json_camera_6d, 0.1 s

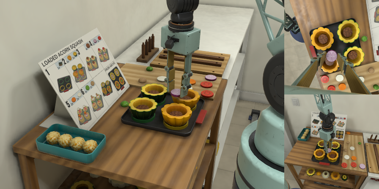R 136 -26 1310, 0 87 49, -71 -34 61, 51. Base. Camera 713, 0 -88 -48
{"arm": {"position": [0.136, -0.026, 1.310], "rotation": [-0.699, 0.352, -0.622, -0.715, -0.345, 0.609], "gripper": 0.051}, "base": [0.000, 0.000, 0.000]}

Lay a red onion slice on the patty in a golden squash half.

{"arm": {"position": [0.131, 0.000, 1.267], "rotation": [-0.699, 0.341, -0.628, -0.715, -0.333, 0.615], "gripper": 0.049}, "base": [0.000, 0.000, 0.000]}
